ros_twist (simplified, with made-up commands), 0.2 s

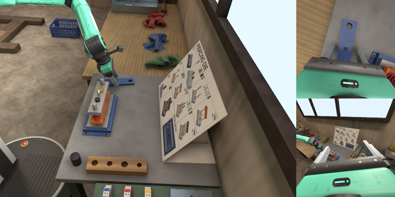R 451 -311 412, 77 62 -15, 63 -77 11, 110. L 572 278 21, 36 9 -93, 25 -97 0, 66. Camera 785 -515 671, -4 72 -69, 99 11 5

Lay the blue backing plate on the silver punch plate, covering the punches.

right_twist: {linear: {x: 0.000, y: 0.000, z: 0.000}, angular: {x: 0.00, y: 0.00, z: 0.00}}
right_gripper: {position: 0.110}
left_twist: {linear: {x: -0.001, y: 0.001, z: -0.024}, angular: {x: 0.00, y: 0.00, z: 0.00}}
left_gripper: {position: 0.026}
